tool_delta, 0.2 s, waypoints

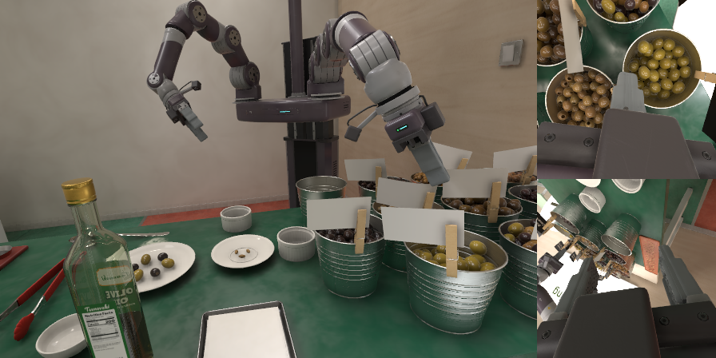R -223 106 920, 60 68 -42, -7 57 82, 72. L 273 158 472, 45 88 -17, -54 12 -83, 0. Camera 376, -2 29 96, 100 7 0

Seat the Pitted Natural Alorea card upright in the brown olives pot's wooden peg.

R500500500 L500500502500500500501
